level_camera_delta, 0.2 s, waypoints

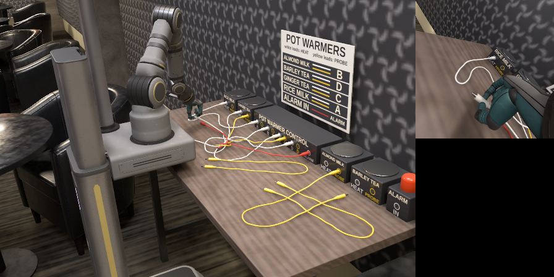R -101 659 1742, -7 99 8, 73 0 69, 1, tips 15 29 90, 16 47 92, 5 38 53. Base. Camera 1513, -3 40 92, 100 7 0

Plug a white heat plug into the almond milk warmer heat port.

R537477467500529500499t502517491i503484489m500500499 B500500500
